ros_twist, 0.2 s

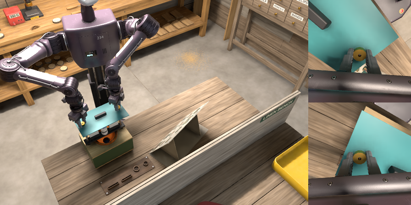R 413 -181 1053, 1 0 -100, -69 72 0, 27. L 360 39 1054, 0 0 -100, -82 58 0, 25. Base. Camera 1443 -102 2231, -65 22 -73, 33 94 -1

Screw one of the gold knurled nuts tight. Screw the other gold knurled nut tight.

right_twist: {linear: {x: -0.002, y: 0.000, z: -0.001}, angular: {x: 0.03, y: 0.02, z: -1.91}}
right_gripper: {position: 0.021}
left_twist: {linear: {x: 0.000, y: 0.000, z: 0.000}, angular: {x: 0.00, y: 0.00, z: -1.91}}
left_gripper: {position: 0.020}
cmd_vel: {linear: {x: 0.000, y: 0.000}, angular: {z: 0.00}}
